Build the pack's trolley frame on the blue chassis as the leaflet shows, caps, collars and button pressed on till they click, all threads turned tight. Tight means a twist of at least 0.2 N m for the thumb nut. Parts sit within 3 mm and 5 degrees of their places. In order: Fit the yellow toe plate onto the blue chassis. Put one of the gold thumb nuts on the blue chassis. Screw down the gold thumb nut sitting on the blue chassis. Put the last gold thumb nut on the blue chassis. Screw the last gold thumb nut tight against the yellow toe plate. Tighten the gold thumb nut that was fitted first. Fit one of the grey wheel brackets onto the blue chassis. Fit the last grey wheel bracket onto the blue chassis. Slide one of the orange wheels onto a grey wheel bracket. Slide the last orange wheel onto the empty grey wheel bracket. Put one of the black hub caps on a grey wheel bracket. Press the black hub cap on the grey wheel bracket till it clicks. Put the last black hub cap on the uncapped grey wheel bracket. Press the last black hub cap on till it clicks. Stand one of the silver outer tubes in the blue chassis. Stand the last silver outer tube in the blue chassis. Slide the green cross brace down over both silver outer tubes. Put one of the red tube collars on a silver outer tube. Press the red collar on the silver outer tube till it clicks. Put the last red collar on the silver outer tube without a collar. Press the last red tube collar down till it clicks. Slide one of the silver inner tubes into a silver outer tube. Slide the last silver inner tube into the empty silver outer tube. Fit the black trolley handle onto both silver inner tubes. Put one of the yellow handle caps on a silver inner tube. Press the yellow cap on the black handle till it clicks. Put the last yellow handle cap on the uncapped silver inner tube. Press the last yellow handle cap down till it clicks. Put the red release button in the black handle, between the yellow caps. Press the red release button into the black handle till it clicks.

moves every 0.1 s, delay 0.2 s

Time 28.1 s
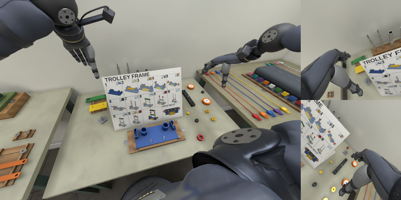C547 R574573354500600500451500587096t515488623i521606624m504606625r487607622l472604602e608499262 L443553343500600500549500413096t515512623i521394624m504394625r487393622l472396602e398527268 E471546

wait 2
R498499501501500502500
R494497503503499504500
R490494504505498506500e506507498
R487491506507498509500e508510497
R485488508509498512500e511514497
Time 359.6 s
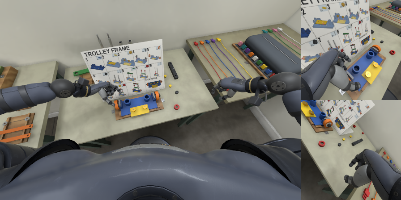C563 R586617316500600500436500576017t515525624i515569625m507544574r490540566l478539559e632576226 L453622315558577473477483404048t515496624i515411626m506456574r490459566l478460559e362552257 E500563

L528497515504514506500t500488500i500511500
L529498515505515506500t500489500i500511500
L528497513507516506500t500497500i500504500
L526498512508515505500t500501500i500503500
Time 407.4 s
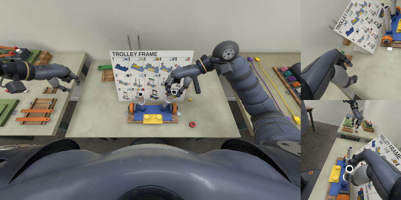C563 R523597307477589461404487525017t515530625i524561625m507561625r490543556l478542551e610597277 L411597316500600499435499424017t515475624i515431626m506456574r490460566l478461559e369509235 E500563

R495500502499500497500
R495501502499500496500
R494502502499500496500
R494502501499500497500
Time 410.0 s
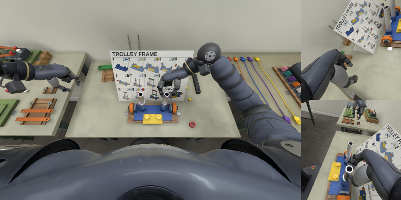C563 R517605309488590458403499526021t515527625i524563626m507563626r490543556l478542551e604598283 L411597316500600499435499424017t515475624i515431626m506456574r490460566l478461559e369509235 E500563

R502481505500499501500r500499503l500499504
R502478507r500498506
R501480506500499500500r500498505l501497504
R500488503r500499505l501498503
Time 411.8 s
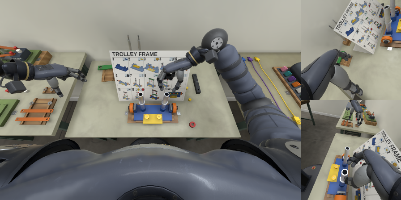C563 R518595312488590458403499526037t515521625i524572626m507572626r490540566l479539559e602594288 L411597316500600499435499424096t515511623i523397625m506399625r490460566l478461559e369509235 E500563

R522492502503505499500 L493515515503505494500t500483501i500511500
R534487502504508497500 L489523525503505492500i500511500m500512500
R543484502506510496500 L487527534503503493500t500490500i500510500m500512500
R549485503507511497500 L488526540503498495500t500494500i500511500m500512500
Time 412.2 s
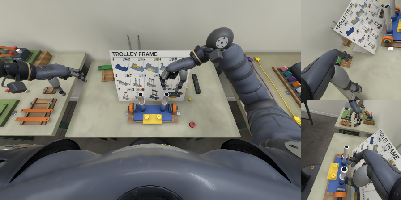C563 R521594312487591459404499528037t515521625i524572626m507572626r490540566l479539559e606592286 L410599318502600501434502425088t515505625i523402626m506402625r490460566l478461559e365517236 E500563

R550486503507511497500 L489523542502493497500t500493500m500505500
R550487502507512496500 L488521543500488499500i500504500m500504500e503592516
R550487502508513496500 L488520546499484501500i500500499e512580524
R549488501508513495500e527470454 L492518547498484502500t500492500i500503500m500506499r500500498l501499499
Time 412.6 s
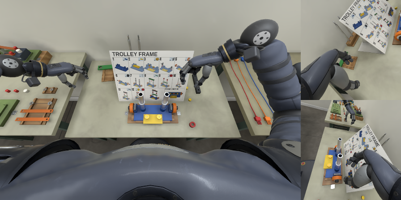C563 R540588314486594470409500542037t515521625i524572626m507572626r490540566l479539559e621583273 L406610333512599505433511426060t515491624i523416626m506416625r490460566l478461559e360548243 E500563

R547489501507512495500e521470456 L496517545498484502500t500497500i500502500m500501500r500501500l501500500
R545490501507512494500e512482463 L499515544498484502500t500501500i500501500r500500501
R544490501507512493500e503502473 L502515543498484503500t500503500r500500501l500500501
R542490500507512493500 L505516542499484504500
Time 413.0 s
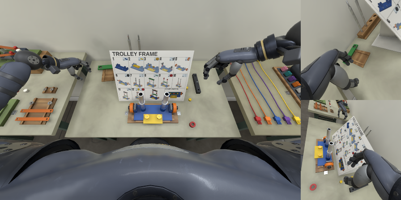C563 R564582315488598486421499561037t515521625i524572626m507572626r490540566l479539559e633570253 L401620355511599504454508412049t515484624i523420625m506421625r490460565l479461559e366576255 E500563

R536492500506511493500 L510517542499483505500
R528494499505508494500 L515517542499483506500
R516497500503504496500 L520515540500483507500
L524514537500483509500
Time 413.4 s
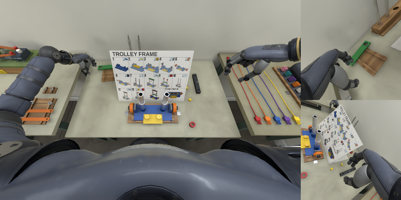C563 R582578316497600498433499574037t515521625i524572626m507572626r490540566l479539559e633575244 L403628373506600502476503403052t515487624i523420625m506419625r490460566l479461560e377586271 E500563

L528513533500484510500
L530511529500485510500
R500500499 L526508522500489509500
L518504515501492507500
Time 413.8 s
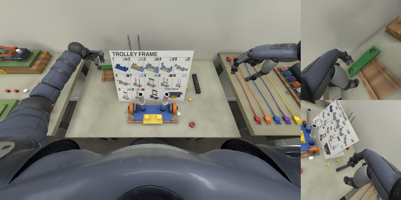C563 R586577316500600500435500576037t515521625i524572626m507572626r490540566l479539559e632576243 L413635388494600500499500400053t515487624i523420625m506419625r490460566l479461560e392592287 E500563

L508501507501496504500
L502500502
hold
hold
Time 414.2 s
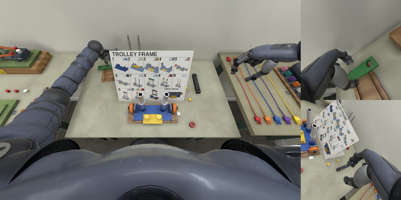C563 R586577316500600500435500576037t515521625i524572626m507572626r490540566l479539559e632577243 L421638395484599498512500401053t515487624i523420625m506419625r490460566l479461560e403593296 E500563

L498508500
L497517500
L497521499
L498518499
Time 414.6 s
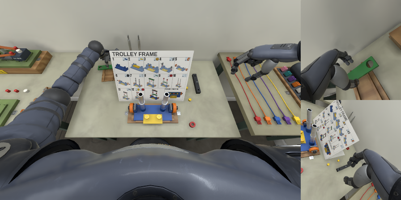C563 R586577316500600500435500576037t515521625i524572626m507572626r490540566l479539559e632577243 L421639395484599498512500401053t515487624i523420625m506419625r490460566l479461560e404593296 E500563

L499510500
L500503500
hold
Lt500496500i500504500m500504500
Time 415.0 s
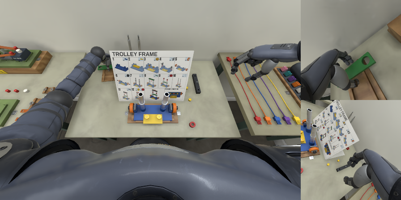C563 R586577316500600500435500576037t515521625i524572626m507572626r490540566l479539559e632577243 L420646395484599498512500401053t515487624i523420625m506419625r490460566l479461560e405595295 E500563

Lt500495500i500505500m500505500
Lt500495500m500505500
Lt500496500i500504500m500505500
Lt500496500i500504500m500505500
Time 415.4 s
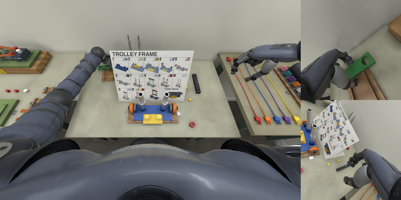C563 R586577316500600500435500576037t515521625i524572626m507572626r490540566l479539559e632577243 L420646395484599498512500401045t515483624i523423625m506423625r490460566l479461560e405595295 E500563

Lt500496500i500504500m500505500
Lt500496500i500504500m500505500
Lt500499500i500504500m500502500
Lt500501500i500504500m501500500
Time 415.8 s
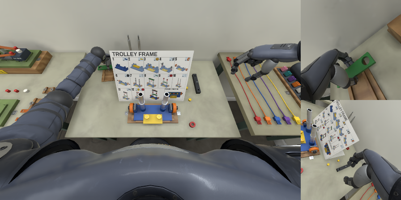C563 R586577316500600500435500576037t515521625i524572626m507572626r490540566l479539559e632577243 L420646395484599498512500401037t515480624i523428625m506428626r490460566l479461560e405595295 E500563

Lt501491498m500505498r500500499l500500499
Lt502480496i499506499m500509497r500500497l500500497
Lt502472492i499510497m499513495l501500497
L500499500i499511497r500500497
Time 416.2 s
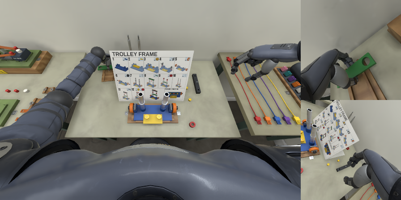C563 R586577316500600500435500576037t515521625i524572626m507572626r490540566l479539559e632577243 L420646395484599498512500401035t515479624i524430625m506430625r490460566l479461559e405595295 E500563

L500493500t502474492i499513496m500514495r500500497l501499498
L500487500i499513497l500500498
L500485500r500500497l500500498
L500487500r500500497l500500498
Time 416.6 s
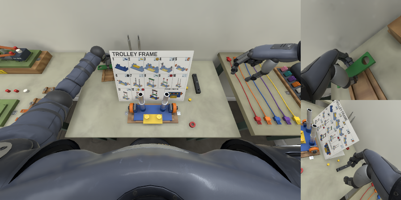C563 R586577316500600500435500576037t515521625i524572626m507572626r490540566l479539559e632577243 L420644395484599499512500401032t516477624i524430625m507430625r490460562l479460556e405595295 E500563

L499492500
L499497500r500499497l500499498
hold
hold
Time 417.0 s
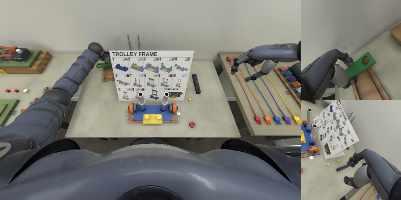C563 R586577316500600500435500576037t515521625i524572626m507572626r490540566l479539559e632577243 L420640395484599499512500401032t516477624i524430625m507430625r490460559l479460553e404594295 E500563

R500500500 L500487500r499499499l500499499
L500473500
L500469500
L500474499r500498499l500499499
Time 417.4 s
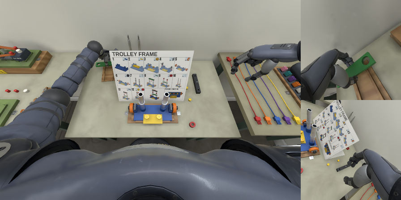C563 R586577316500600500435500576037t515521625i524572626m507572626r490540566l479539559e632577243 L420636395484599499512500401032t516477624i524430625m507430625r490459557l478459552e403593296 E500563

L500485500
L500495500
hold
hold
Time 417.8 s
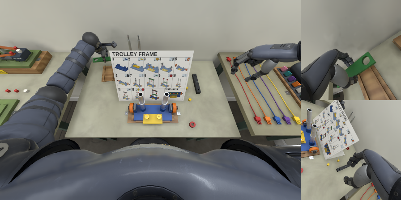C563 R586577316500600500435500576037t515521625i524572626m507572626r490540566l479539559e632577243 L420627395484599499512500401032t516477624i524430625m507430625r490457556l478458551e402590297 E500563

R500498500 L499498500e498496500
R500492500e500491500 L500492500e497489500
R500483500e500483500 L500483500e499483500
R500476499e501477500 L500476500e500479500
R500474499e501475501 L500474499e499478500
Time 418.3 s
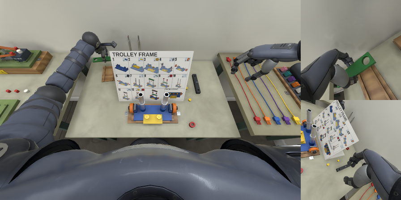C563 R586577316500600500435500576037t515521625i524572626m507572626r490540566l479539559e632576243 L420627395484599498512500401032t516477624i524430625m507430625r490457556l478458551e401589297 E500563

R500477500e501477501 L500476500e499479500
R500480500e500480500 L500480500e500480500
R500481500e499481500 L501481500e500480499
R500481500e499481499 L501481500e500480499
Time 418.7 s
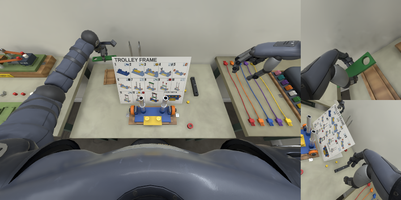C563 R586575316500600500435500576037t515521625i524572626m507572626r490540566l479539559e633575244 L420625395484599499512501401032t516477624i524430625m507430625r490457556l478458551e401588297 E500563

R500485499e498485498 L500485500e501482499
Le500489498
R500499500 L500499500
hold
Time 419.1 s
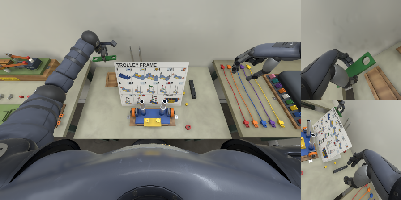C563 R586577316500600500435500576037t515521625i524572626m507572626r490540566l479539559e632576243 L420627395484599499512500401032t516477624i524430625m507430625r490457556l478458551e401589297 E500563

hold
hold
hold
B492500500
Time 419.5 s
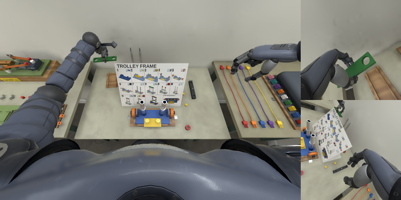C563 R586578316500600500435500576037t515521625i524572626m507572626r490540566l479539559e632577243 L420628395484599498512500401032t516477624i524430625m507430625r490457556l478458551e401589297 E500563

B477500499
B461500497
B453501494
B454501494
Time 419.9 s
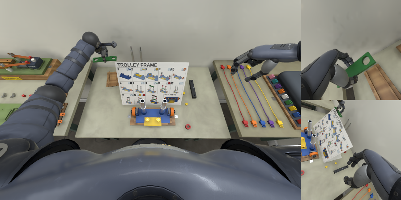C564 R586578315500600499435500576037t515521625i524572626m507572626r490540566l479539559e632576241 L420629394484599498512500401032t516477624i524430625m507430625r490457556l478458551e401589295 E500563

L501497498501500500500 B462501497
B477500499
hold
L499504505
